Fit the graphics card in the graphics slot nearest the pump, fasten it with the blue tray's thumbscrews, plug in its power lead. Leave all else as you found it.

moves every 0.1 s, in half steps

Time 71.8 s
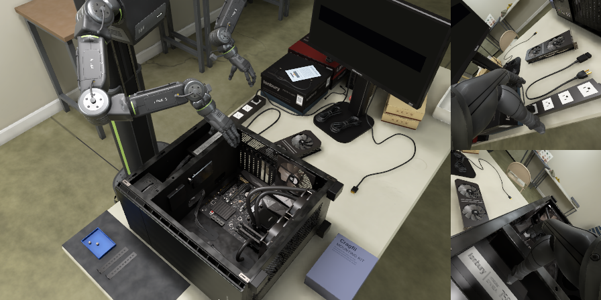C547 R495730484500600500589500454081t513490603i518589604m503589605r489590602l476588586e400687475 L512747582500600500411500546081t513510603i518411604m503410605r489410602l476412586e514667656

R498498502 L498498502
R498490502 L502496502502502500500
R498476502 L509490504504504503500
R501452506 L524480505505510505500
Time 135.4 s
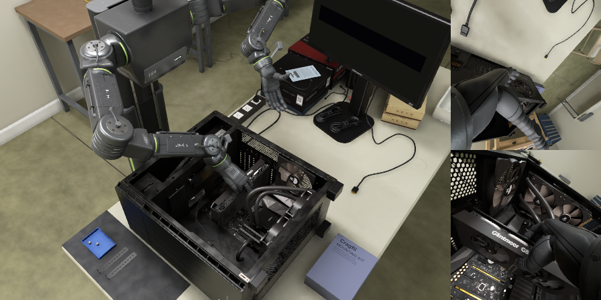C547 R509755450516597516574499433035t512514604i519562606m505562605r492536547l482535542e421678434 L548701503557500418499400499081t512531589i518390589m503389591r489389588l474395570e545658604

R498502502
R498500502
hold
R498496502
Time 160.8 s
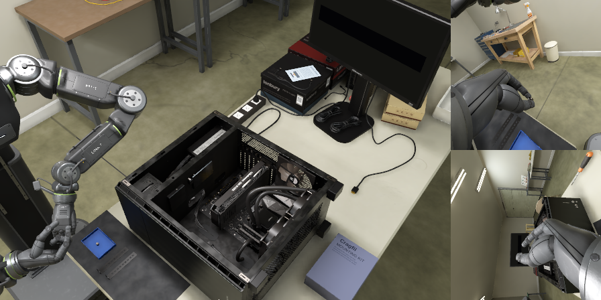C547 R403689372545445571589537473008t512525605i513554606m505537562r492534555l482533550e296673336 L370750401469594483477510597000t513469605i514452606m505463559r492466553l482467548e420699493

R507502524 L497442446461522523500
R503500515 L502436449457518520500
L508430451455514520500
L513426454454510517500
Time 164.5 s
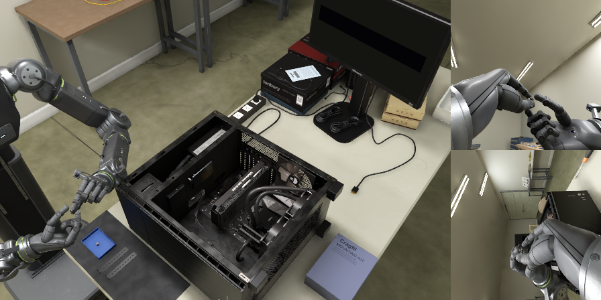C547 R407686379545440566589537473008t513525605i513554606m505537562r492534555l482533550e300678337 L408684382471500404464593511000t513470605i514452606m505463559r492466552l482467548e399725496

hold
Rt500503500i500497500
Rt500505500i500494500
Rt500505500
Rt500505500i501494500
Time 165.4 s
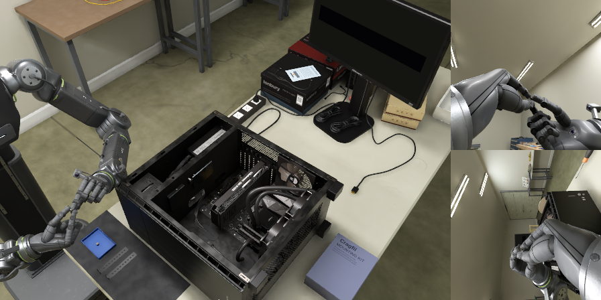C547 R407686379545440566589537473000t512529605i513546606m505537562r492534555l482533550e300678337 L408684382471500404464593511000t513469605i514452606m505463559r492466552l482467548e399725496

Ri500498499m500500498
Rt501504499i500499499m500500498r500501498
hold
hold
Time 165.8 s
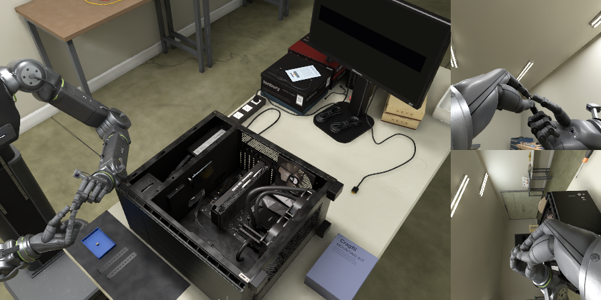C547 R407686379545440566589537473000t512528605i514546606m505537559r492534553l483533548e300678337 L408684382471500404464593511000t514469605i514452606m505463559r492466552l482467548e399725496

Lt500498499i500502499
Lt499500500i500501500
Lt500501500i500499500
Lt500502500i500498500
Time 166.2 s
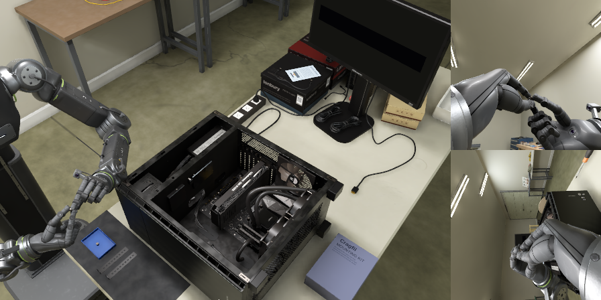C547 R407686379545440566589537473000t512528605i514545606m505537559r492535553l483533548e300678337 L408684382471500404464593511001t514470605i514451606m505463559r492466552l482467548e399725496

Lt500503500i500497500
Lt500503500i500497500
Lt499504500i499496500m500500501r500500501l500500501
Li499498499m500500502r500500502
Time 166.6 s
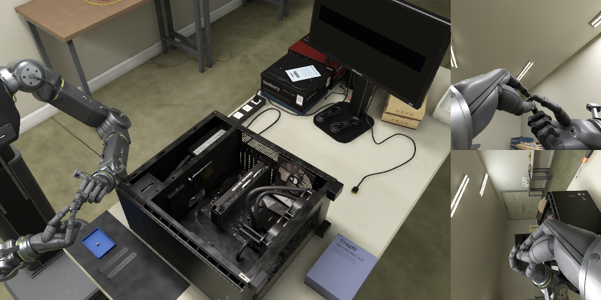C547 R407685379545440566589537473000t512528605i514545606m505537559r492535553l483533548e300678337 L408684382471500404464593511006t513474605i513447606m505463559r492466553l482467548e399725496

Ll500500501
Lm500500502l500500501
Lt500500499r500500501
Lm500500501
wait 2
L499498504
L499498506
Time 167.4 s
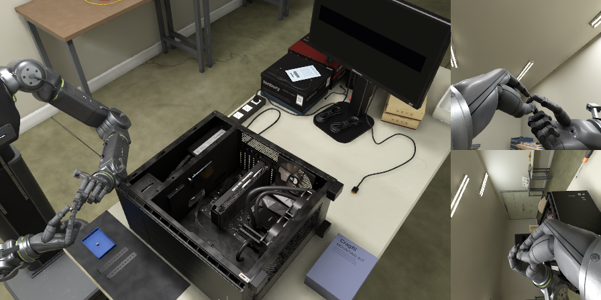C547 R407686379545440566589537473000t512528605i514545606m505537559r492535553l483533548e300678337 L409684382471500404464593511007t513475604i513447605m505463562r492466555l482467550e399725496

L500498510
L501498515
L505498525
L510498541
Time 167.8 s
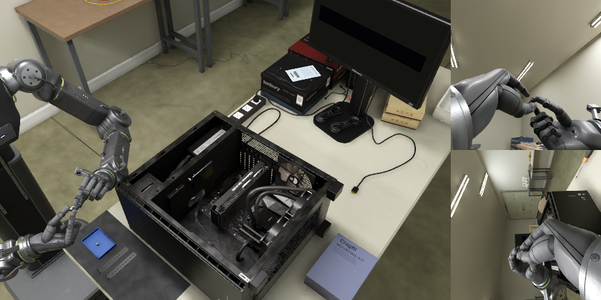C547 R407686379545440566589537473000t512528605i514545606m505537559r492535553l483533548e300678337 L409684385471500404464593511007t513475604i513447605m505463562r492466555l482467550e399725498

L510502551504500501500
L504510552510502500500
L489524533518504502500
L469540502531506500500
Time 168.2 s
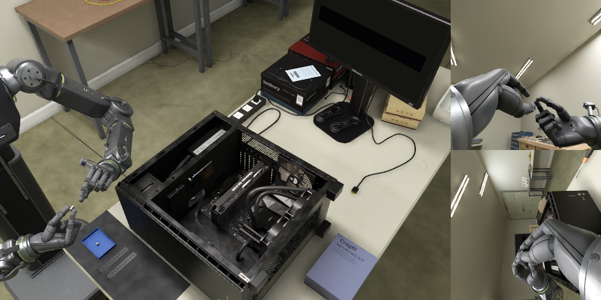C547 R407685379545440566589537473000t512528605i514545606m505537559r492535553l483533548e300678337 L410687392470506405464592517007t513475604i513447605m505463562r492466555l482467550e400722507

L450556476539508500500
L441566460545508499500
L436574461547508497500
L437578467550506496500
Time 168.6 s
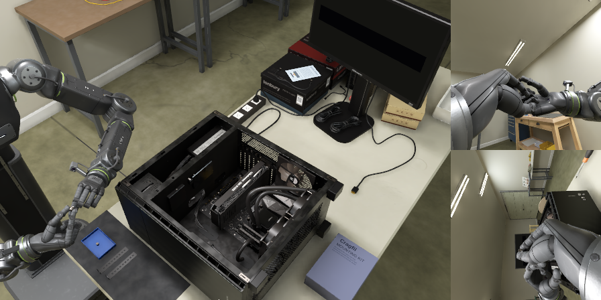C547 R407686379545440566589537473000t512528605i514545606m505537559r492535553l483533548e300678337 L400698386466529410465585540007t513475604i513447605m505463562r492466555l482467550e404718507

L439582478550504494500
L444584487551504492500
L448586496549504489500
L453588503549502487500
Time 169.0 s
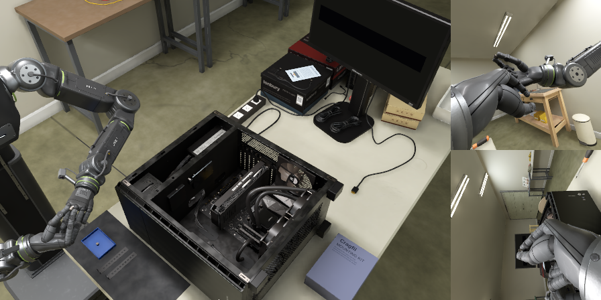C547 R407685379545440566589537473000t512528605i514545606m505537559r492535553l483533548e300678337 L392713384466553422469572563007t513475604i513447605m505463562r492466555l482467550e408714506

L459588512549502487500
L461588521550500486500
L467586530548500485500
L472586537548500483500
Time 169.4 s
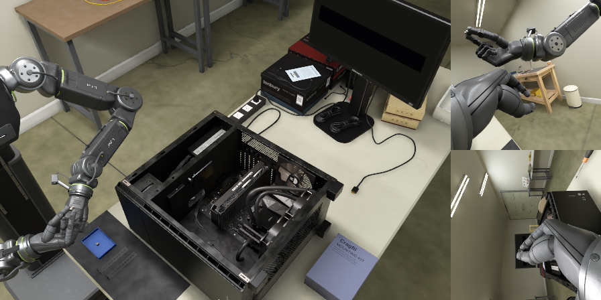C547 R407686379545440566589537473000t512528605i514545606m505537559r492535553l483533548e300678337 L386728388471574440474555580008t513475604i513447605m505463562r492466555l482467550e411710505

L477584542546500483500
L482582549546498483500
L487578556547498481500
L493574564547496481500e510482502
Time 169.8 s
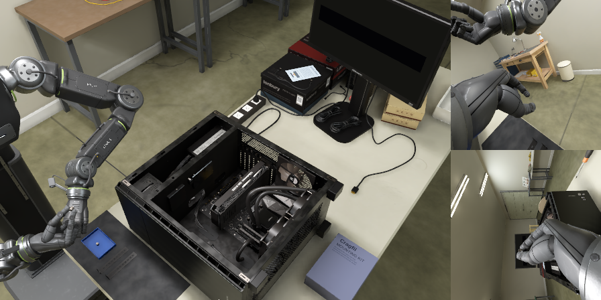C547 R407686379545440566589537473000t512528605i514545606m505537559r492535553l483533548e300678337 L384742396480590461477535591008t513475604i513447605m505463562r492466555l482467550e412708505

L498570569547498479500
L502568572545496478500
L505566575545496478500
L507564577543496480500
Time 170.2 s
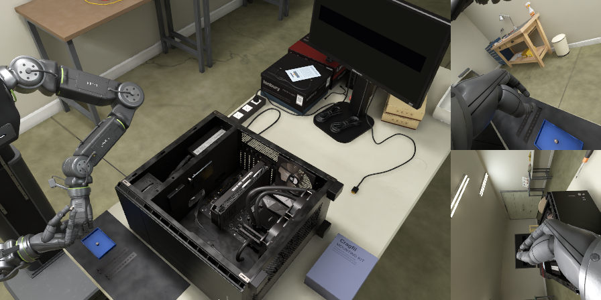C547 R407686379545440566589537473000t512528605i514545606m505537559r492535553l483533548e300678337 L385754409492598484478514597008t513475604i513447605m505463562r492466555l482467550e413706507

L509568569536496481500
L507578555527498485500
L505590536518498489500
L502598519
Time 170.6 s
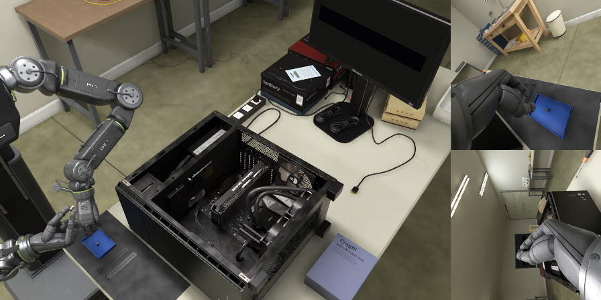C547 R407685379545440566589537473000t512528605i514545606m505537559r492535553l483533548e300678337 L386767417499600499477501597007t513475604i513447605m505463562r492466555l482467550e412708509

L500592508
L497574504
L498548502e491516492
L498524502
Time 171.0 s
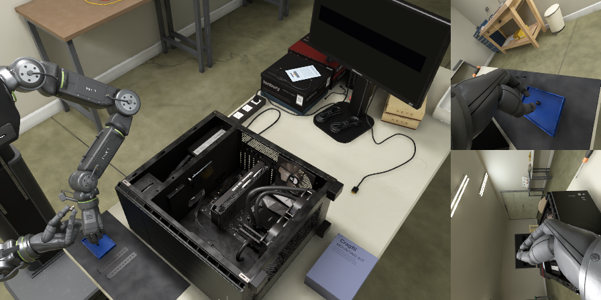C547 R407686379545440566589537473000t512528605i514545606m505537559r492535553l483533548e300678337 L386779418500600500477500597007t513475604i513447605m505463562r492466555l482467550e408712508

hold
hold
hold
L498504500
L498508500
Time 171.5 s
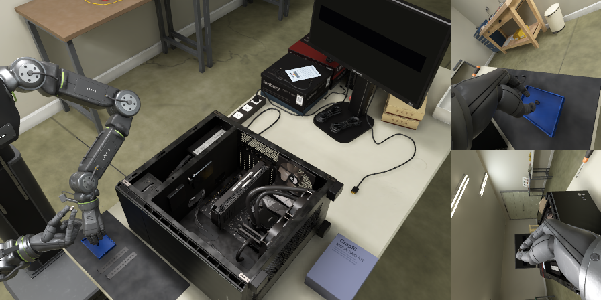C547 R407685379545440566589537473000t512528605i514545606m505537559r492535553l483533548e300678337 L386780418500600500477500597007t513475604i513447605m505463562r492466555l482467550e408713507

L498518500
L496524499
L496526499
L498524500
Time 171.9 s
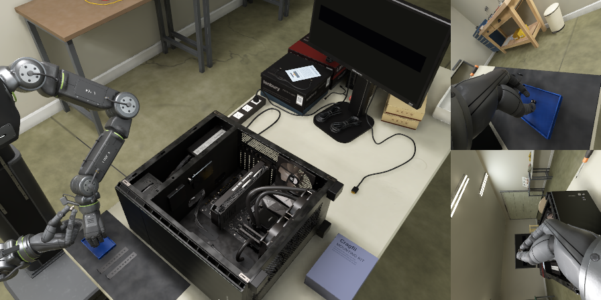C547 R407685379545440566589537473000t512528605i514545606m505537559r492535553l483533548e300678337 L386784418500600500477500597007t513475604i513447605m505463562r492466555l482467550e407714507

L500520500
L498516500
L498512500
L498508502
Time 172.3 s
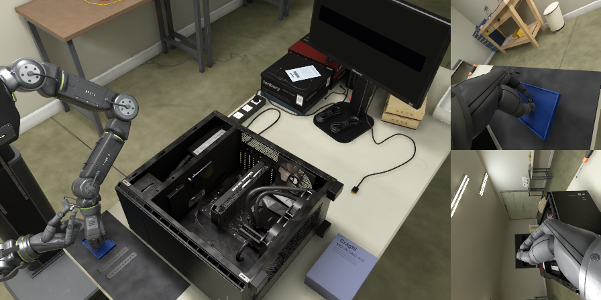C547 R407686379545440566589537473000t512528605i514545606m505537559r492535553l483533548e300678337 L386787417500600500477500597007t513475604i513447605m505463562r492466555l482467550e406716506

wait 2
Lt500499500i500502500
Lt500496500i501504500
hold
Lt500497500i501505500
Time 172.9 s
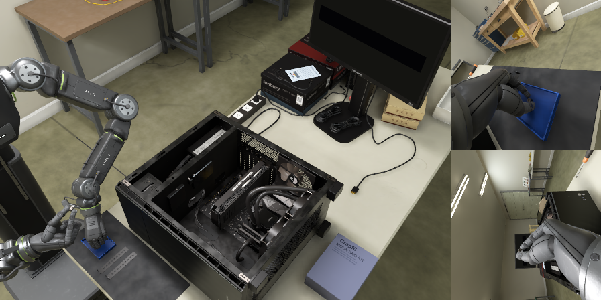C547 R407686379545440566589537473000t512528605i514545606m505537559r492535553l483533548e300678337 L386787417500600500477500597004t513472604i513449605m505463562r492466555l482467550e406716506

Lt499497500i500505500
Lt499497500i500505500
Lt500497500i501506499
Lt501499500i501504499
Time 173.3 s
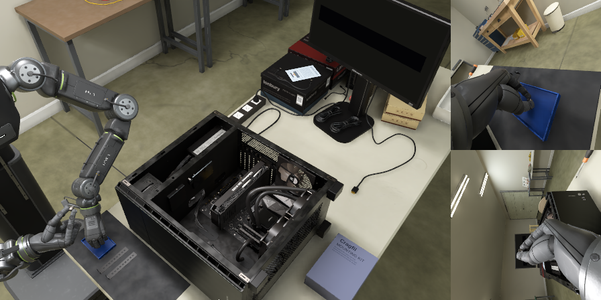C547 R407685379545440566589537473000t512528605i514545606m505537559r492535553l483533548e300678337 L386787417500600500477500597000t512470604i513452606m505463562r492466555l482467550e406716506

Lt501498499i501504498m500500499r500500499l501500499
Lm500500498r500500498
Lt500496499i500504499l500500498
Lm500500498l500500499
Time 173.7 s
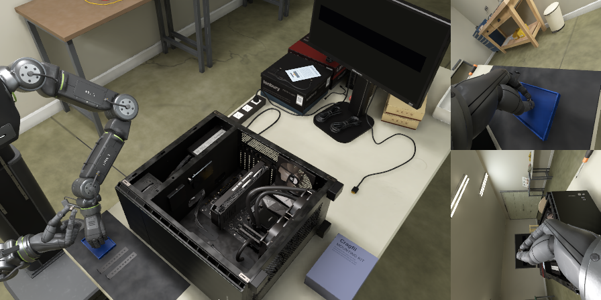C547 R407686379545440566589537473000t512528605i514545606m505537559r492535553l483533548e300678337 L386787417500600500477500597000t513471604i514453605m505463560r492466553l482467548e406716506

hold
hold
hold
L500498502
L500490502
